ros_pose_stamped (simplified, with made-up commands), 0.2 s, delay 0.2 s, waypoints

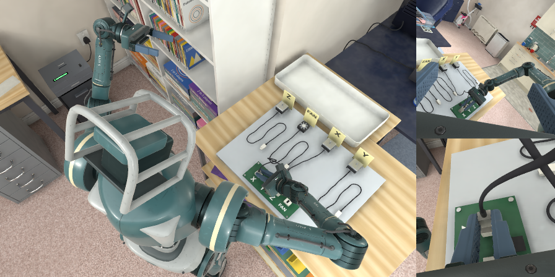R 357 -229 56, 34 76 -55, 91 -41 0, 15. L 467 183 521, 8 -99 -12, -92 -12 37, 110. Base. Camera -134 -317 1236, 41 26 -87, 41 -91 -8
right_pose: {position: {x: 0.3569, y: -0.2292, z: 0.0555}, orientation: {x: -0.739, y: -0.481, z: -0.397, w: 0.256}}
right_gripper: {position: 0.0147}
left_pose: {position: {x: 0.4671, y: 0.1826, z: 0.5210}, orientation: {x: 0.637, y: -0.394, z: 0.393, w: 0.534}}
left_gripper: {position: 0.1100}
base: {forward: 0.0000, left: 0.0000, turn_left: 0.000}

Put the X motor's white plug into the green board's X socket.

right_pose: {position: {x: 0.3568, y: -0.2288, z: 0.0560}, orientation: {x: -0.738, y: -0.481, z: -0.397, w: 0.258}}
right_gripper: {position: 0.0298}
left_pose: {position: {x: 0.4670, y: 0.1828, z: 0.5207}, orientation: {x: 0.636, y: -0.394, z: 0.394, w: 0.534}}
base: {forward: -0.0007, left: 0.0002, turn_left: 0.000}
